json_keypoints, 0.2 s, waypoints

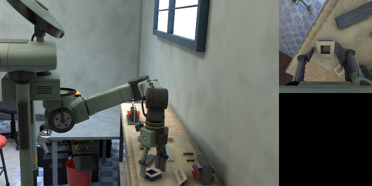R 520 -333 40, 0 0 -100, 89 45 0, 70. Base. Camera 201 -1258 531, 27 94 -23, 96 -26 5
{"arm": {"points": [520.5, -333.2, 159.7, 479.9, -353.7, 39.9, 560.5, -313.3, 39.6]}, "base": [0.0, 0.0, 0.000]}

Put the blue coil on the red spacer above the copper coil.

{"arm": {"points": [520.4, -333.3, 152.7, 479.9, -353.6, 32.9, 560.5, -313.3, 32.6]}, "base": [-0.2, 0.0, 0.000]}
